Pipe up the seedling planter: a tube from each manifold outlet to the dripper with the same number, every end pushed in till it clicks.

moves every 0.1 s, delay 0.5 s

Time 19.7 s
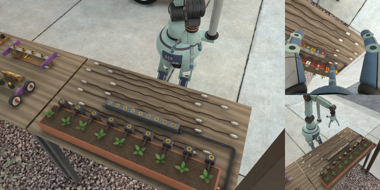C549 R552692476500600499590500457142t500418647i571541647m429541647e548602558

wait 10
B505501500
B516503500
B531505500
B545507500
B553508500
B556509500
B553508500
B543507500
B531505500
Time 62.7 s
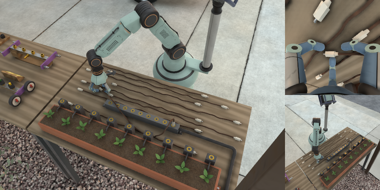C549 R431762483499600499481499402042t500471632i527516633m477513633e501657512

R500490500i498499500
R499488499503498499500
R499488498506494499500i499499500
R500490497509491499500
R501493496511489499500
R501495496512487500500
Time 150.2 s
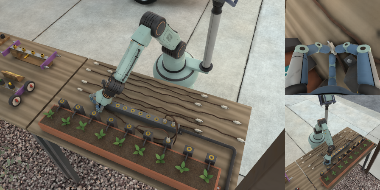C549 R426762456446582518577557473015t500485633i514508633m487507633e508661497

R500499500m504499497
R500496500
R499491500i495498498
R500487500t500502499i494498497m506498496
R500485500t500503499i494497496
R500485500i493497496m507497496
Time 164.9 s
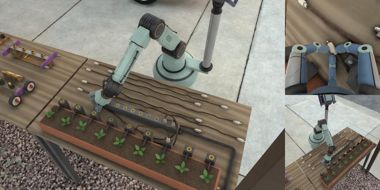C549 R426762458449582525574557464021t500481632i516509632m484509632e507663495

R500503501t500505500i496498500
R500503501t500499500i500501500m505498500
Rm505497500
Rm505497500
Rt500502499i497499499m502500498
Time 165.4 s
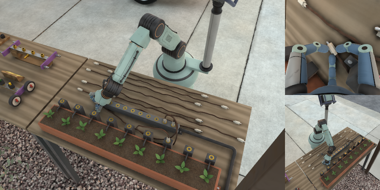C549 R426762458449582525574557463020t500481632i516508632m484508632e507663495

Rt500504498i494498497m504498496
Rt500505498i493497497m505498495
Rt500505498i492497496m506497495
Rt500505498i492496495m507497494
R499499500i491496495m508497494
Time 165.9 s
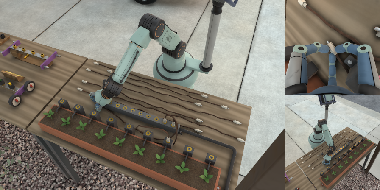C549 R426762458449582525574557464015t500482633i515508632m490505634e507663495

R499496500t500506498m508496494
R500491500
R500487501i491495495m509497494
R500485500
R500486500
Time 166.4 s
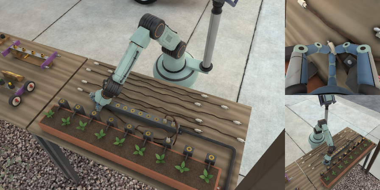C549 R426762458449582525574557464013t500484631i514507632m490505633e507663495

R500491500t500503499m510497493
hold
hold
hold
hold
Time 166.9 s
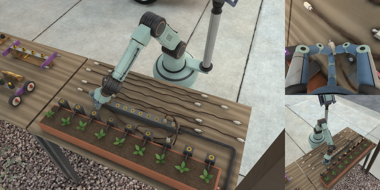C549 R426757458449582525574557464010t500488630i513508633m489504633e508661497

R500491500
R501482499500501499500
R506474497498506497500
R512470494496510493500
R518468490494515490500
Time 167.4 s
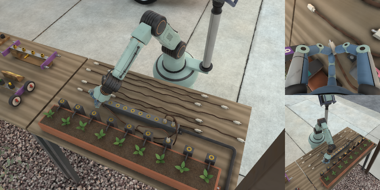C549 R426755458449582525574557464010t500488630i513508633m489504633e509660498

R522468488492519488500
R524470487491520487500
R525472488490520487500t500502500m509497494
R525474488489520488500
R524475488488520490500
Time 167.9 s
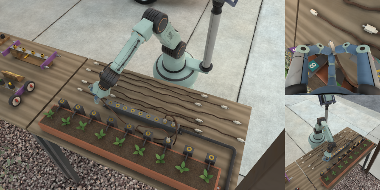C549 R430742456457586526573550453010t500488630i513508633m489504633e511658500

R525474487487520491500
R526474486486520491500
R526474484486521492500
R526474482486521494500
R528472480485521495500
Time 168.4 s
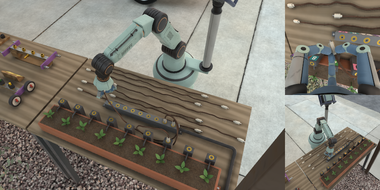C549 R444727448486597518557523421010t500488630i513508633m489504633e511658501

R528472478485520496500
R528471473485521497500
R529471469486521499500
R529473466487522500500
R527478464487522499500
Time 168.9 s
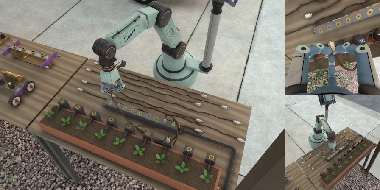C549 R459712438501600494524494403010t500488630i513508633m490504633e515653506

R520491466489522498500
R514504469491523497500
R505522474493523494500
R497537480494523492500
R493544484495520492500
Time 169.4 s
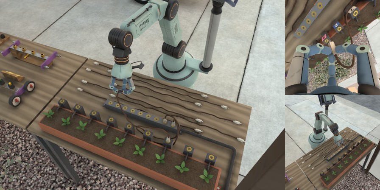C549 R474697421495595469484468407010t500488630i513508633m490504633e524648512

R493543488496515494500
R494538491498509496500
R495530494499504498500
R496523496
R498517497
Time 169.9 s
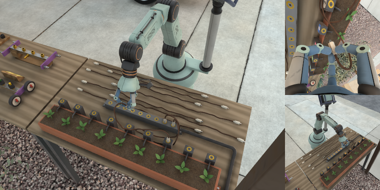C549 R477707406487591460444460428010t500488630i513508633m489504633e525649508

R499509499
hold
hold
hold
R502503500503500505500
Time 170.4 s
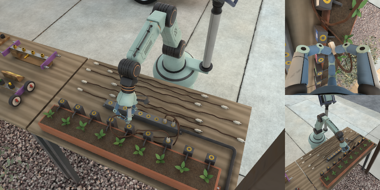C549 R474724401487590459433461436010t500488630i513508633m489503633e522652503

R503506501507500509500t500503499i490494494m510497493
R504506501508500511500
R504506501508500511500
R504506502509501511500
R503506501508501511500m511497493
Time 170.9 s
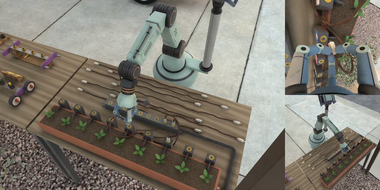C549 R474726402486590459434461436010t500488630i513508633m489503633e522653503

R499507500505500507500
R495507500
R493507500
R494506499
R501505500499499497500
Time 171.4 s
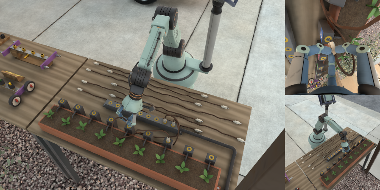C549 R475729403468591474441460430010t500488630i513508633m489503634e524654499

R507504500497498494500
R510503501497498492500
R511503501497499492500
R508504500498499495500t500503499
hold
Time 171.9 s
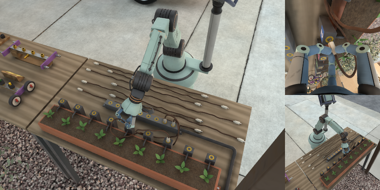C549 R473732403465591477443460429009t500488630i513508633m490504634e524656497

hold
hold
R500507499t500505497i488494492m513494493
R499509499i487494491m513494492
R499511499t500506496m514494491
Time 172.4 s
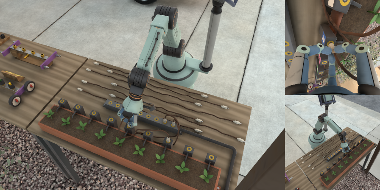C549 R477732403475592471441462429009t500489631i513506633m489504632e524654500

R499512498i486493490m515493491
R499513498t500507496i485493490
R499515499t500507496i484492489m516492490
R500517499i484492488m517492489
R499518499t500508495
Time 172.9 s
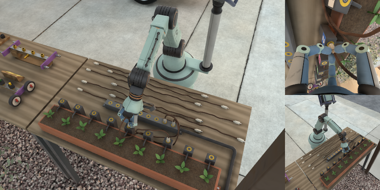C549 R477732403475592470441461429009t500489631i513506633m489504632e524654500

Rt500508495i483491487m518491488
R500514499i482490487m518490487
hold
Rt500509494i481489485m520490486
R501513499
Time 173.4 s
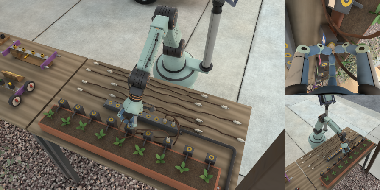C549 R477734403475592470441461429009t500489630i513507632m489505631e524654499

R501507499t500505497i486492490m514493491
R500500499t500498501i495497497m503499498
R501498499t500492503i503502500m495504501
R501496499t500492502i504503500m494505501
R501495501t500493502i505504501m493506501
R502496503t500497501i503502501m496503501
R503497504m499501500
R504497504
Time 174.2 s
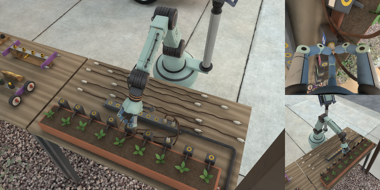C549 R477734403476593471440462429009t500489630i513507632m489504632e523654499

R502497503t500501500
hold
hold
hold
R502493502
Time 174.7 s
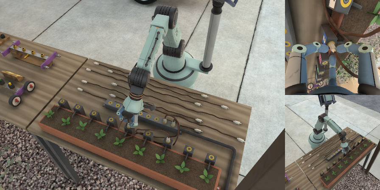C549 R478732404476593471441462429023t500480633i517510633m483510633e524653500

R504484505
R507475509
R509470513
R513472526
R517478539
